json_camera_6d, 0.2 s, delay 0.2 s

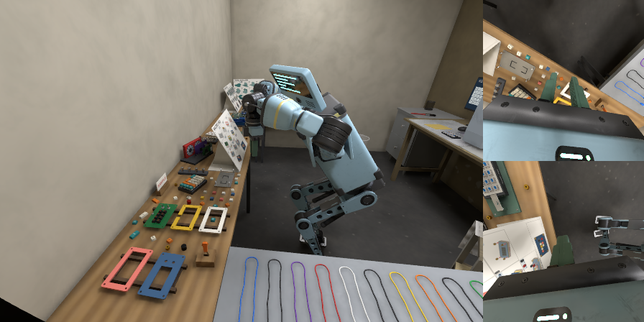R 124 -281 1500, 3 83 56, 100 2 -8, 0. L 52 -39 929, 2 89 46, 21 45 -87, 26. Base. Camera 645, -1 -89 -46
{"right": {"position": [0.124, -0.281, 1.500], "rotation": [0.082, -0.563, 0.822, 0.996, 0.024, -0.083], "gripper": 0.000}, "left": {"position": [0.052, -0.039, 0.929], "rotation": [0.978, -0.113, 0.173, 0.206, 0.447, -0.870], "gripper": 0.026}, "base": [0.000, 0.000, 0.000]}

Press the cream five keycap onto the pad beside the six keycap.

{"right": {"position": [0.124, -0.281, 1.500], "rotation": [0.082, -0.563, 0.822, 0.996, 0.025, -0.082], "gripper": 0.000}, "left": {"position": [0.051, -0.039, 0.929], "rotation": [0.978, -0.114, 0.172, 0.206, 0.446, -0.871], "gripper": 0.026}, "base": [0.008, -0.063, 0.248]}
